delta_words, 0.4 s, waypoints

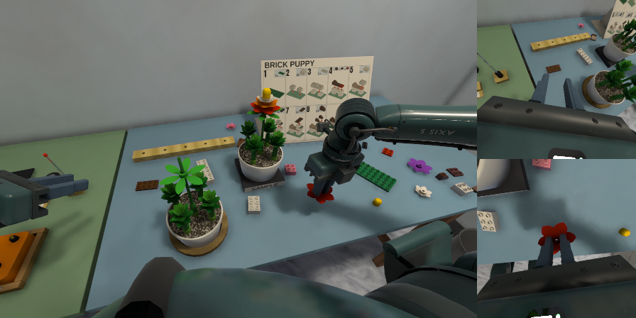R 209 414 305, 0 100 0, 94 0 34, 14. L -329 316 249, 28 61 74, 94 -1 -35, 30. Base. Head -19 45. Camera 497, 0 71 71, 100 0 0

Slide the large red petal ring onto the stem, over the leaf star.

R left 123 up 92 near 19 cw 7 close 14 L right 0 B500500500
